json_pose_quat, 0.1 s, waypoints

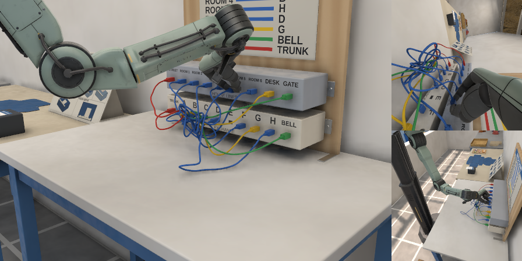R 609 -351 179, 68 -23 -69, 40 91 9, 2, tips 19 42 148, 22 71 150, 8 54 77, -14 51 68. Base. Camera -422 -690 366, 88 38 -27, 39 -92 -2
{"arm": {"position": [0.609, -0.351, 0.179], "rotation": [0.389, 0.204, 0.898, -0.039], "gripper": 0.002, "thumb": [0.019, 0.042, 0.148], "index": [0.022, 0.071, 0.150], "middle": [0.008, 0.054, 0.077], "ring": [-0.014, 0.051, 0.068]}, "base": [0.000, 0.000, 0.000]}

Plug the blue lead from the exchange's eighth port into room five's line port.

{"arm": {"position": [0.612, -0.353, 0.180], "rotation": [0.390, 0.204, 0.897, -0.040], "gripper": 0.000, "thumb": [0.018, 0.051, 0.146], "index": [0.023, 0.060, 0.146], "middle": [0.008, 0.054, 0.076], "ring": [-0.014, 0.052, 0.068]}}
